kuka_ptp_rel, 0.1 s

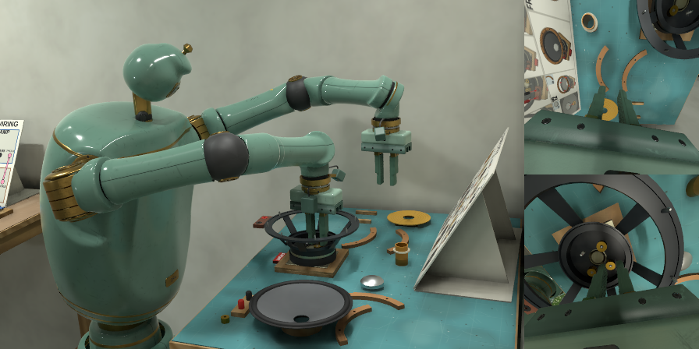R joints 119 -8 -106 74 -99 92 149, 500 99 70, 0 0 -100, 99 -15 0, 18. L joints 127 38 -108 73 144 -111 -32, 622 284 165, 0 0 -100, -98 18 0, 22. Torso joints 191. Base. Camera 939 -1210 616, -38 88 -27, 92 38 -7

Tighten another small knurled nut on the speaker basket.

R: PTP_REL {A1 0.28, A2 -0.12, A3 -0.33, A4 -0.12, A5 0.59, A6 -0.25, A7 -11.77}
